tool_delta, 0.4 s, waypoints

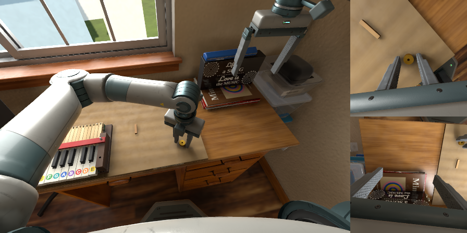R 268 294 420, 0 100 0, -100 0 -8, 128. L 29 544 283, 0 100 0, 89 0 -45, 40. Base. Camera 575, 0 79 61, 100 0 0

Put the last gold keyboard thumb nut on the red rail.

R500500500500500500500 L500499505500501500474 B500501500
